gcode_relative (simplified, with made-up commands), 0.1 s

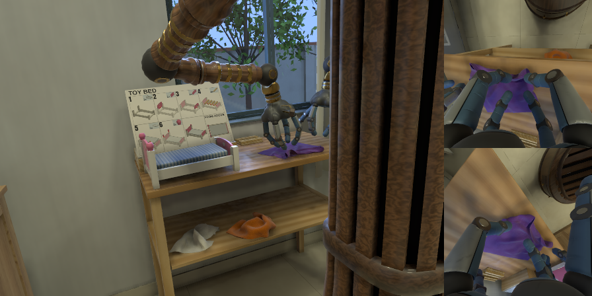R 573 -325 838, 0 24 -97, -9 97 24, 42, tips 0 -31 179, 144 0 160, 0 31 179, -146 0 158. L 561 -142 827, -1 -26 -97, -69 70 -18, 43, tips 0 31 179, 31 0 179, 0 -31 179, -31 0 179. Base. Camera -445 514 1144, 90 -34 -26, -37 -92 -8

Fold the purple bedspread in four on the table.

T1 G91 G1 X8.4 Y0.9 Z1.0 A-0.6 B-0.3 C3.0 S42.3
T2 G91 G1 X4.3 Y0.7 Z3.0 A0.8 B0.1 C1.0 S42.7
